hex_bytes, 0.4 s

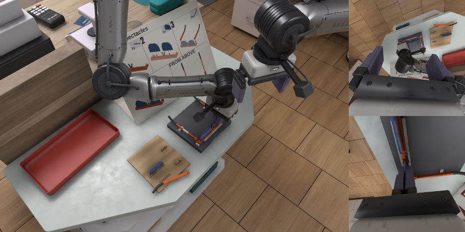R 137 750 542, -1 100 1, -75 -1 66, 2. L 186 467 423, 0 100 0, -96 0 -28, 94. Base. Camera 807, -2 80 60, 100 2 0

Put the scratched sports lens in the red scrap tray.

7F98097ED7FD7F0872FFF800800800800800800000800800800
